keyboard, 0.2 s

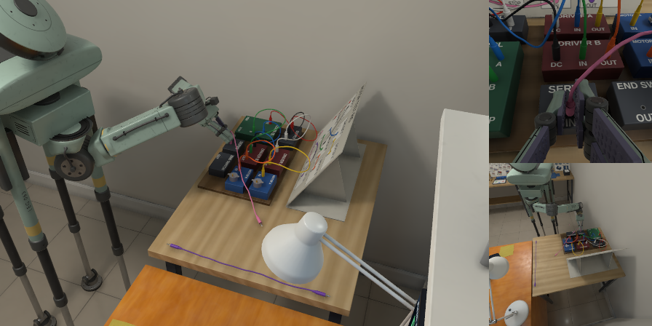R -56 984 1422, 72 60 -35, -43 -2 -90, 9. Base. Camera 1059, 0 61 79, 100 0 0

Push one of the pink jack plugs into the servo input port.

> a1 r4 s1 z15
